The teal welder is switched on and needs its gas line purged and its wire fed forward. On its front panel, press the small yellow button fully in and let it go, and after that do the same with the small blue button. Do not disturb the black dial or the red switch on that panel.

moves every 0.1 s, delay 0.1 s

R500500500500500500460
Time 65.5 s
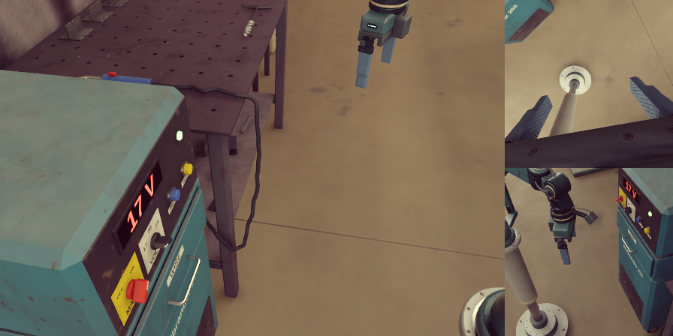C542 R561605437500600500557500582110

R494504499501499501460
R484509497502498504460
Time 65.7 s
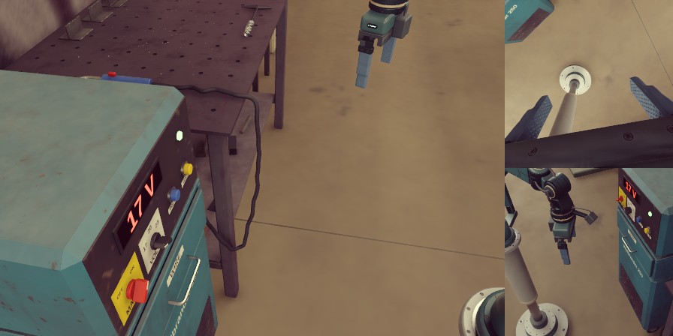C542 R561605437500600500557500582110

R471516493503496507460
R460522490504495510460
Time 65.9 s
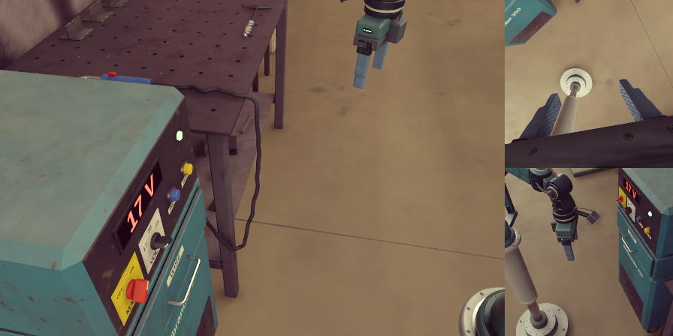C542 R557607436497600502556500583072

R454527488504494511460
R452528488505493512460
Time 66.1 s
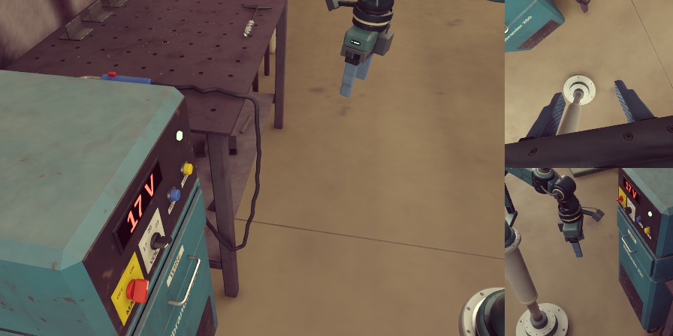C542 R549612434490599504552502585064

R453528488505493512460
R452528487505494512469
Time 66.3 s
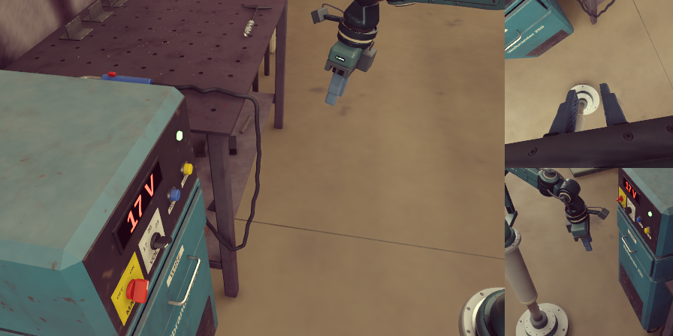C542 R539618431482598507548503588021

R453528487505494512500
R453527488505494512500
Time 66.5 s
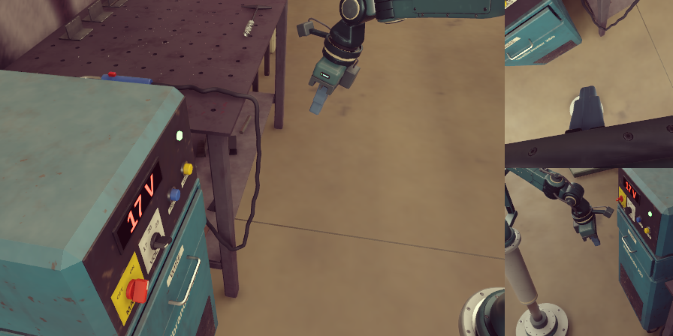C542 R530623428474596509544504590000

R452528488505493512500
R453527488505493512500
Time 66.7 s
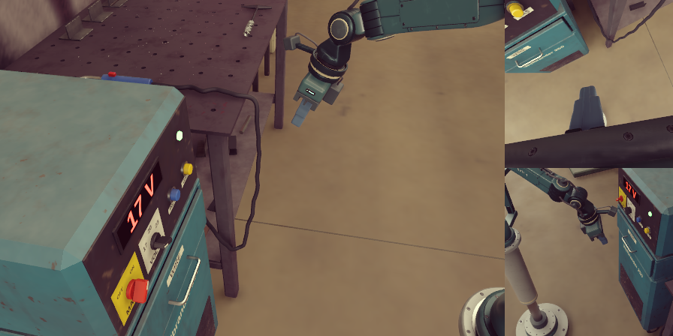C542 R520629426465593510540505592000

R453527487506493512500
R452526487506494512500
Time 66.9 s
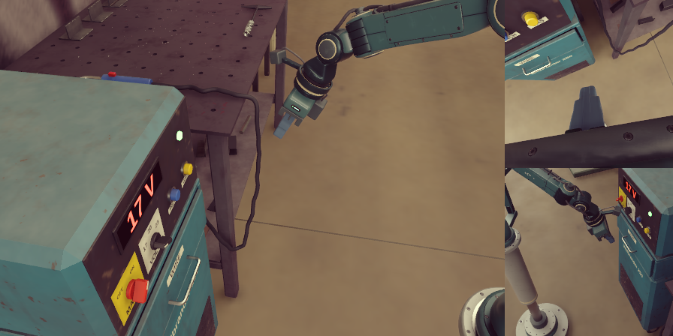C542 R511634423457590512535504594000

R452526488505494512500
R452526488505493512500
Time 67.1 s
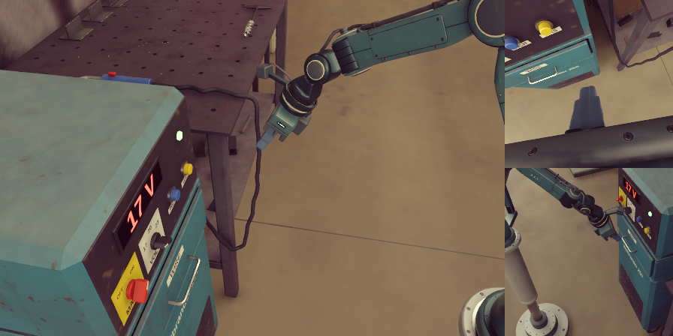C542 R501640420450585513531503595000

R451524490505493512500
R450522490505494512500
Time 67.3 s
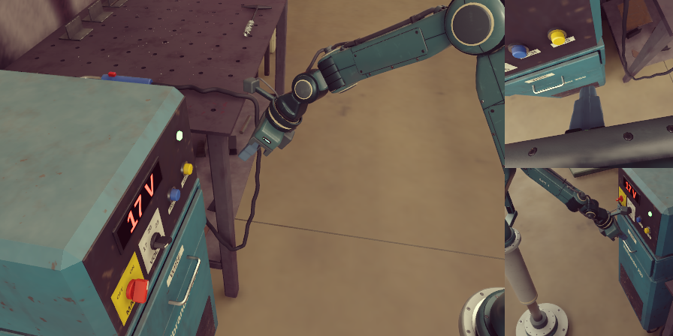C542 R492645418442581513526503597000

R455517494505495510500
R463512497504495508500
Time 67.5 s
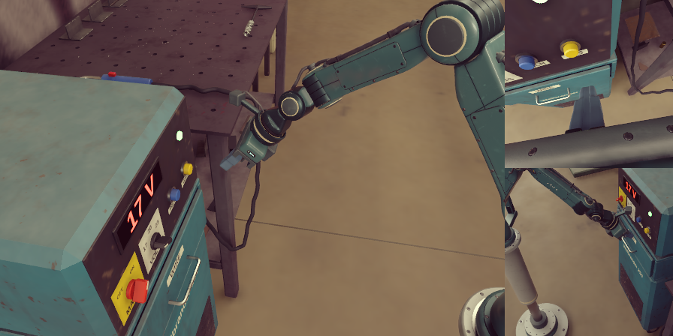C542 R482649416436575513522502598000

R476506500503497506500
R489502500
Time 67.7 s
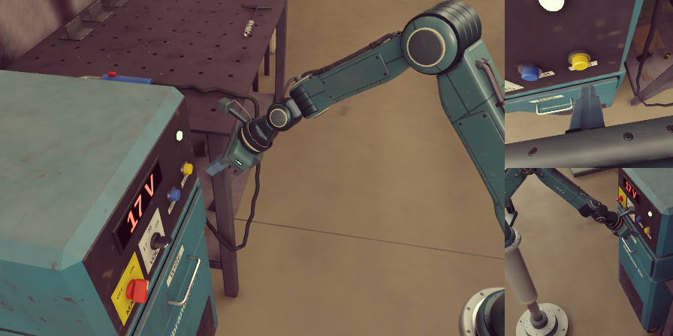C542 R475651415432572513518500598000

hold
hold
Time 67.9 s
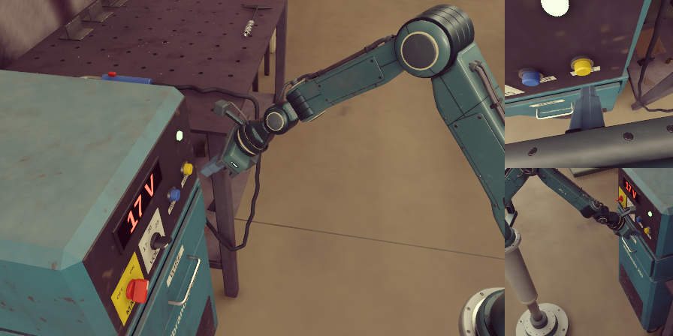C542 R473651415430570513518500598000

hold
R499500500
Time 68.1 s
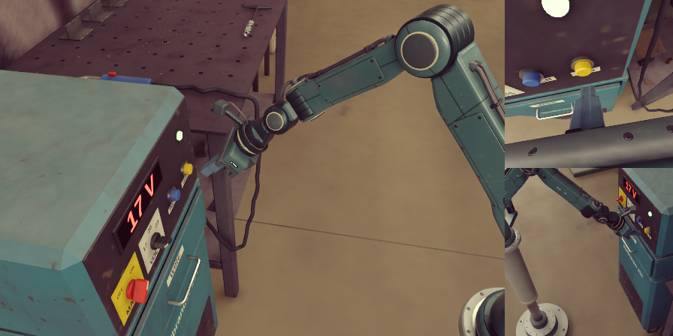C542 R473651415430570513518500598000

R497501500
R495501500
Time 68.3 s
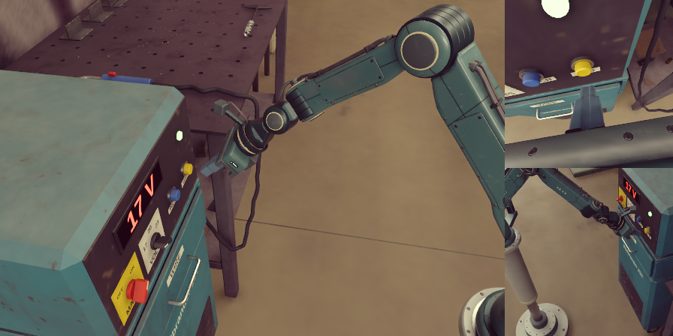C542 R473651415430570513518500598000

R494501500
R494500501
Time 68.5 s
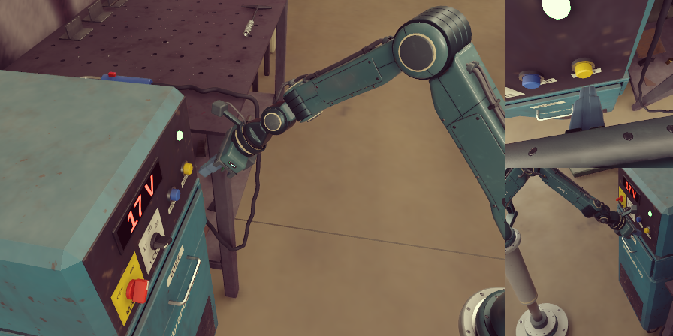C542 R472652415430571513518500598000

R494500501
R494500501
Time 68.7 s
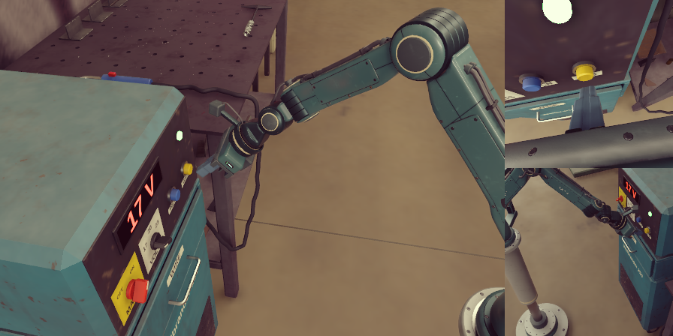C542 R471652415430571513518500598000

R493501501
R493500501
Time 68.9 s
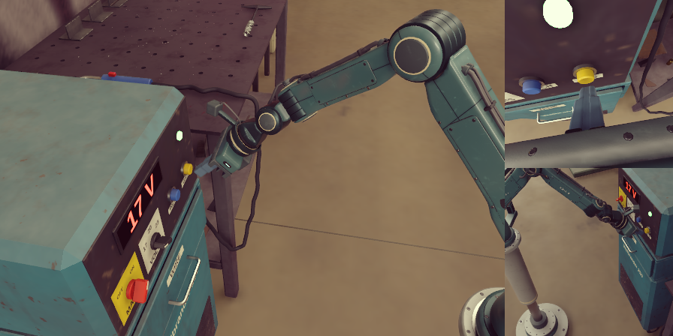C542 R470652415430571513518500598000

R494500501
R494500501
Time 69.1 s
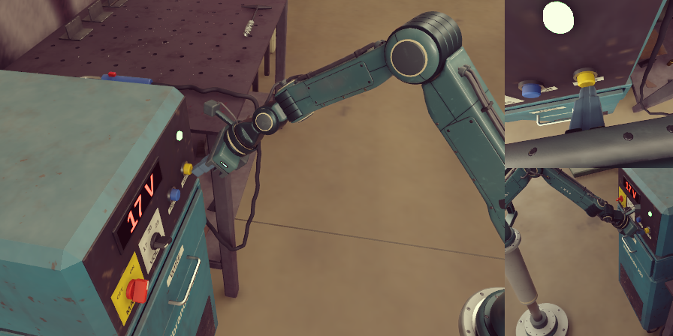C542 R468652415430570513518500598000

R494500501
R494500501
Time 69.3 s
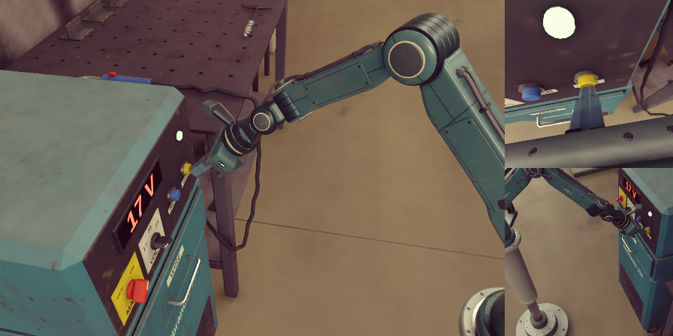C542 R467652416430571513518500598000

R494500501
R493500501
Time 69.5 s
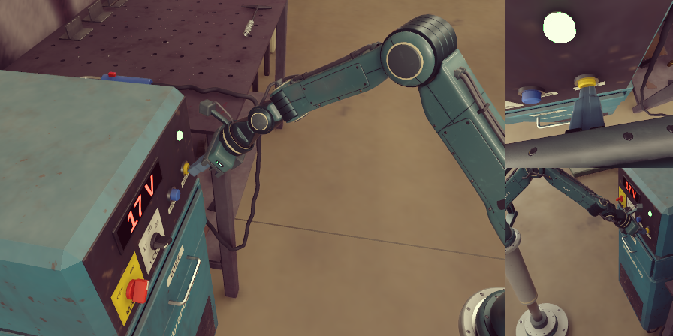C542 R466652416431571513518500598000

R500500500500500500500
hold
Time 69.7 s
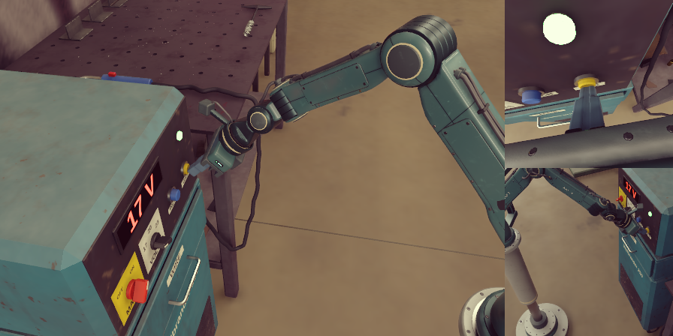C542 R466652416431571513519500598000

hold
hold
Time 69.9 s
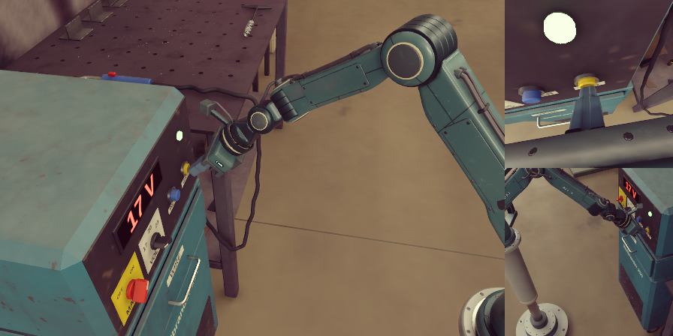C542 R466652416431571513518500598000

hold
hold
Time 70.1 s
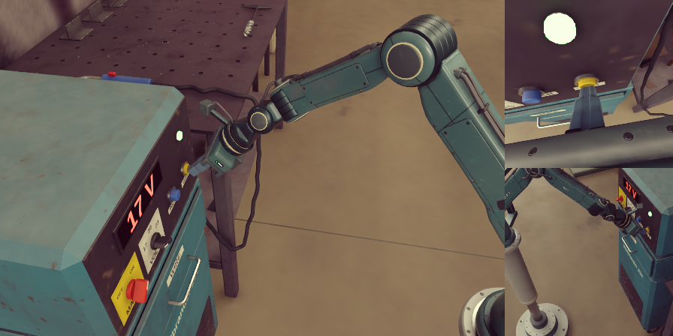C542 R466652416431571513518500598000

R506500497
R511500492
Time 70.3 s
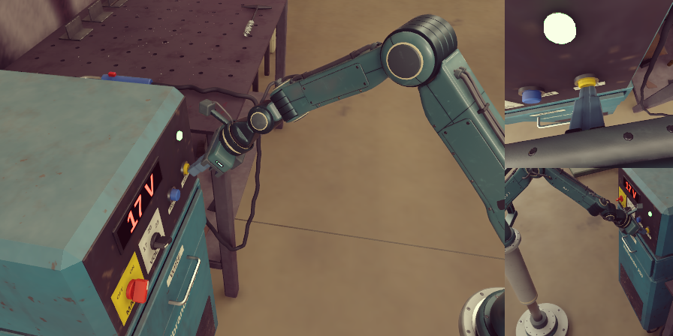C542 R467652416431571513518500598000

R511500481
R505500470
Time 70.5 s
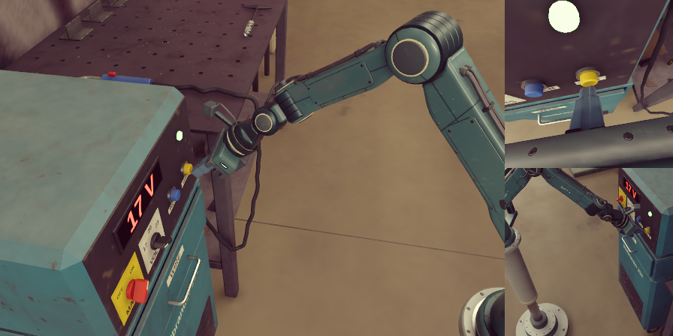C542 R469652414431571513518500598000

R498500462
R492500460
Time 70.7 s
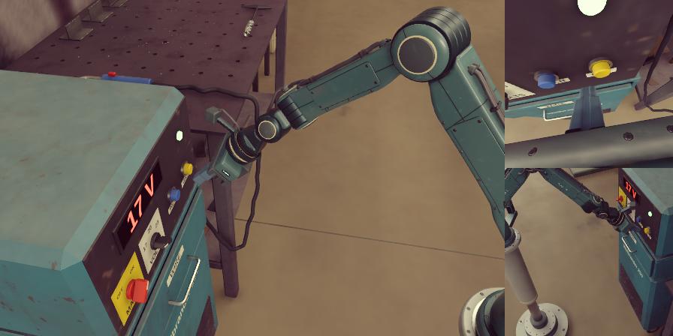C542 R470652407431571513518500598000

R490500468
R490501479
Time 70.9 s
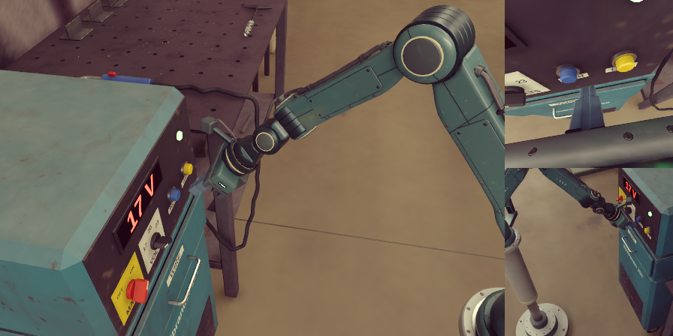C542 R468652399431571513518500598000

R493500489
hold
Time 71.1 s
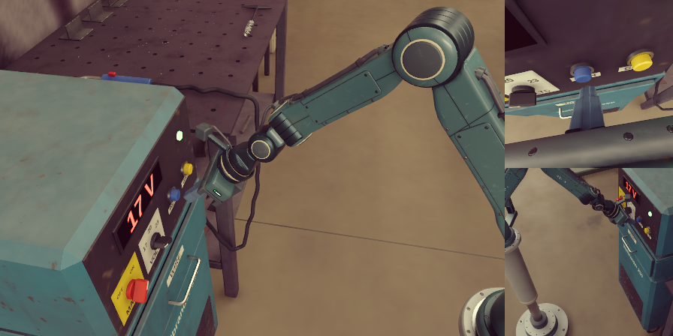C542 R467652396431571513518500598000

hold
hold
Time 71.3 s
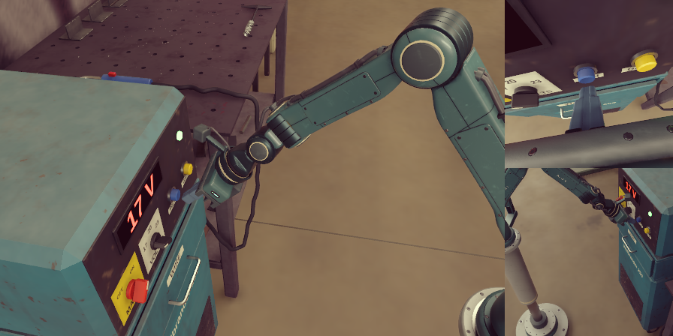C542 R466652395431571513519500598000

hold
R498500501
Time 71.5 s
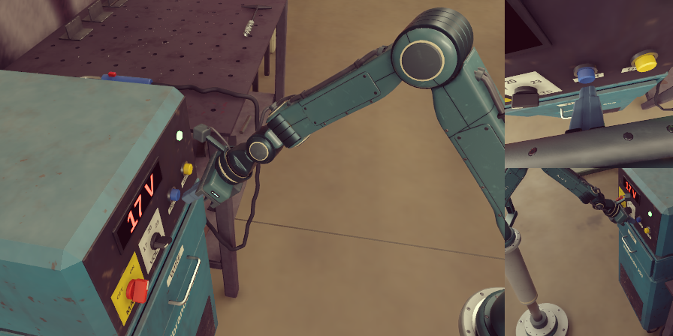C542 R466652395431571513518500598000

R496500501
R494501501
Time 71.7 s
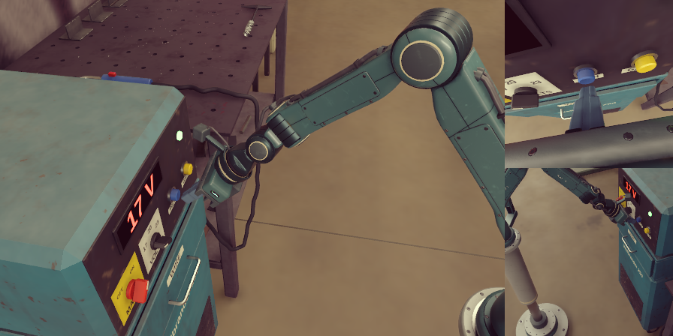C542 R466652396431571513518500598000

R494501501
R493500501
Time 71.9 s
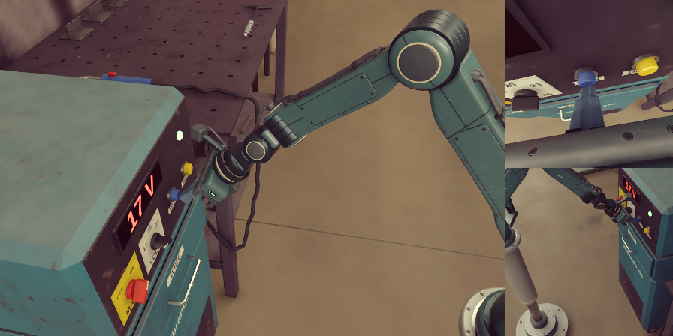C542 R465652396431571513518500598000

R494500501
R494500501
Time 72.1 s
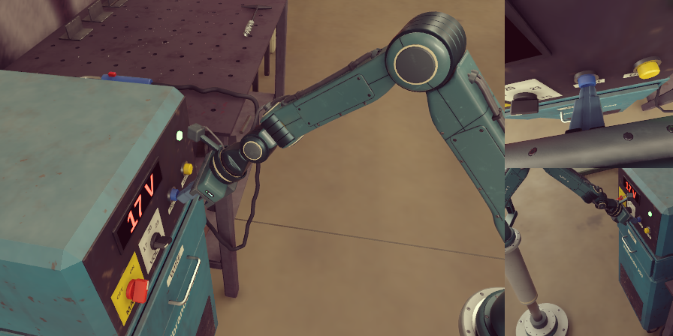C542 R463652396431571513518500598000

R493500501
R493500501
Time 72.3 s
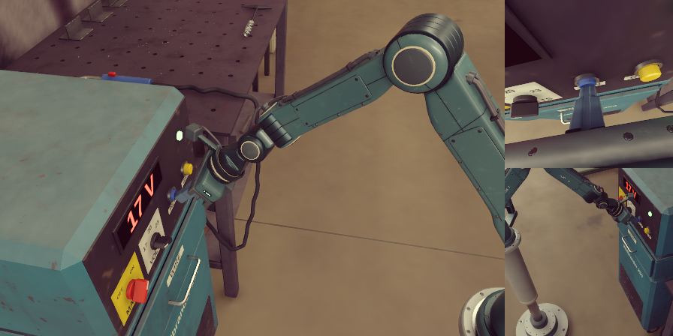C542 R463652396431571513519500598000

R500500500
hold
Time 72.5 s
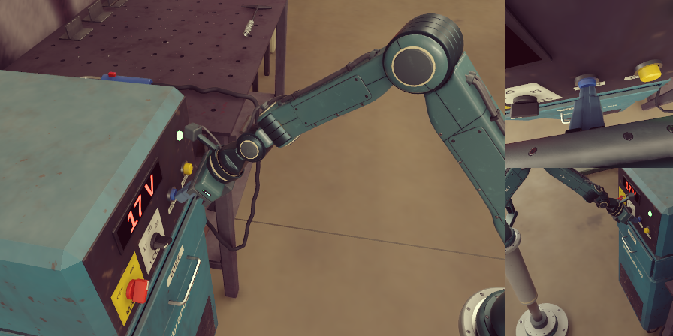C542 R462652396431572513519500598000

hold
hold
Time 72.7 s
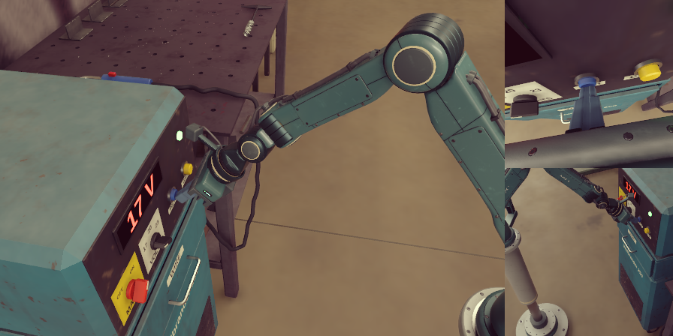C542 R463652396431571513518500598000

hold
hold
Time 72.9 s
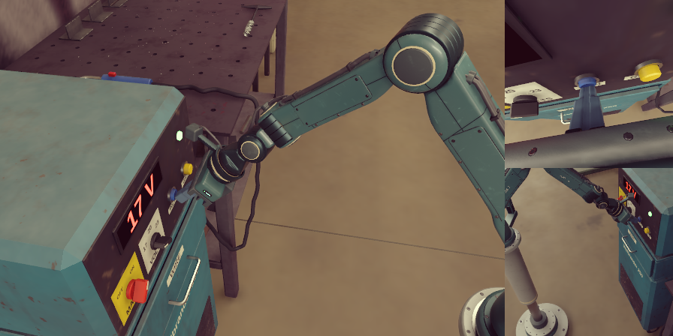C542 R463652396431571513518500598000

R508499498
R517496496500499500540
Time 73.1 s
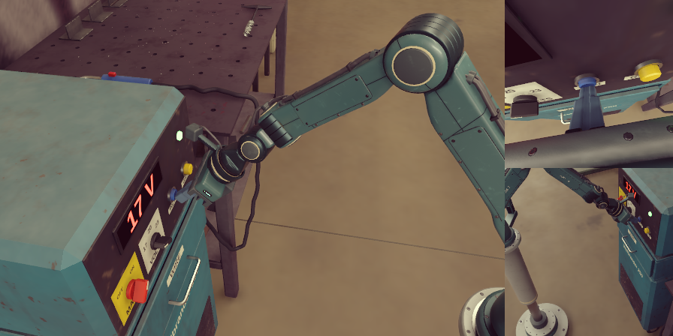C542 R463652396431571513518500598000

R527489495500499500540
R533483494500500500540
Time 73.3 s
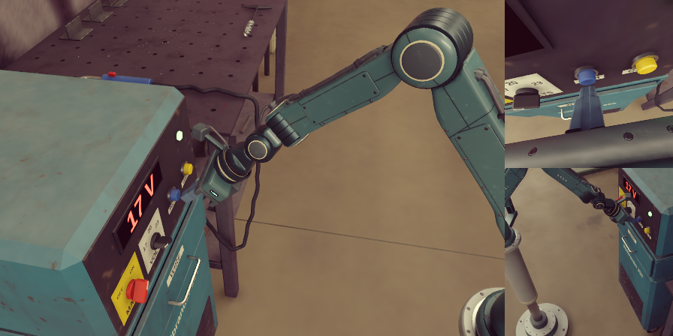C542 R467651395431571513518500598000

R533476494500500500540
R529472494500500500540
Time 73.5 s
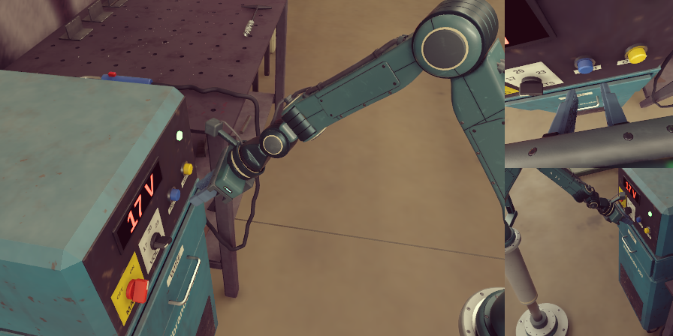C542 R474647394430571513518500598043

R522473495500500500540
R515479497500500500539
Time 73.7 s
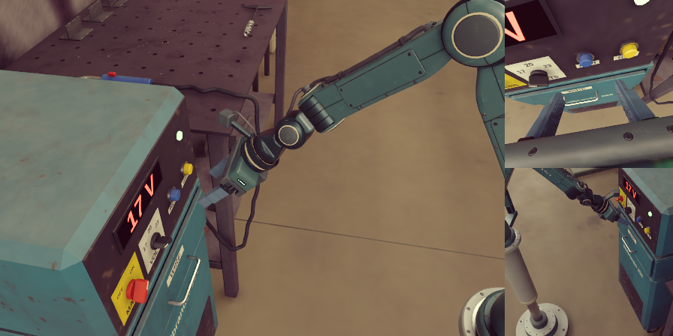C542 R479641393430571513518500598082

R508488498
hold
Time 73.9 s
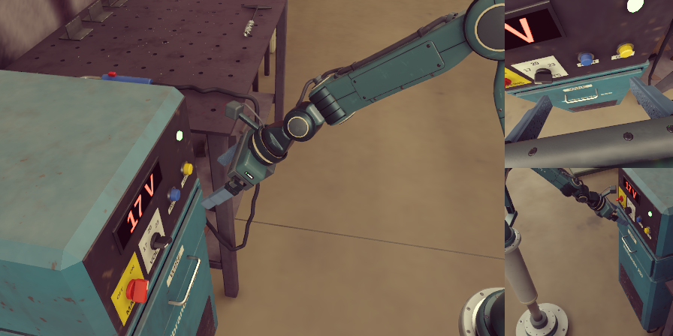C542 R482637393430571513518500598110

hold
hold
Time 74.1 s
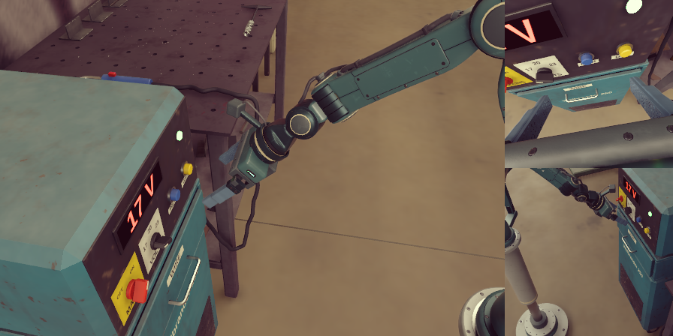C542 R482637392430571513518500598110

hold
hold
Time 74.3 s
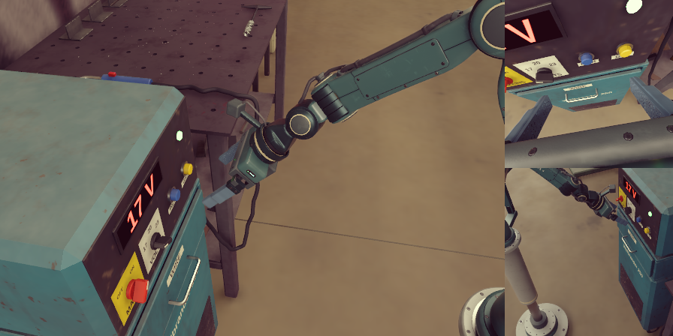C542 R482637392430571513518500598110

hold
hold
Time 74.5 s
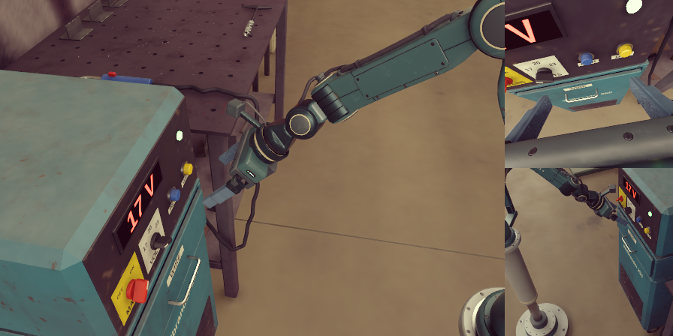C542 R482637392430571513518500598110

hold
hold
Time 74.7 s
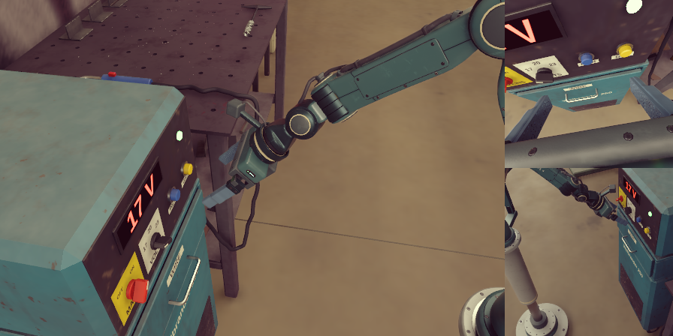C542 R482637392430571513518500598110

hold
hold
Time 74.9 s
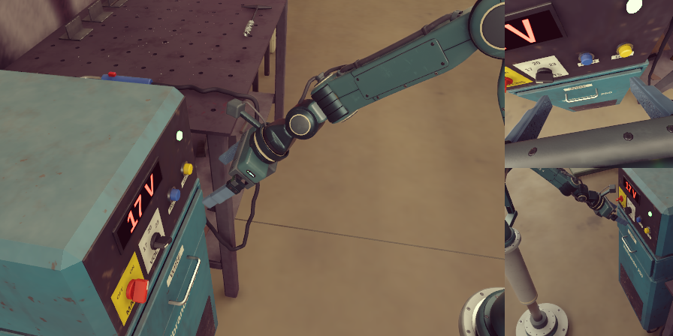C542 R482637392430571513518500598110

hold
hold
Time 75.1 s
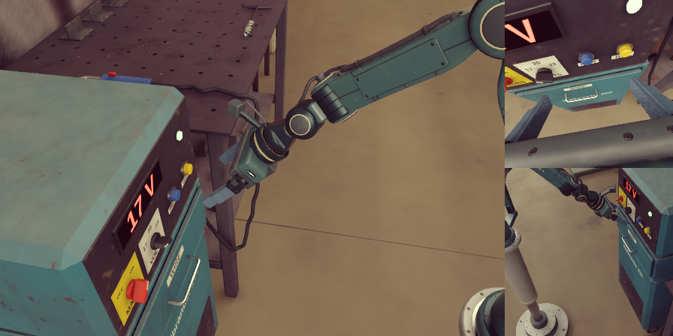C542 R482637392430571513518500598110

hold
hold
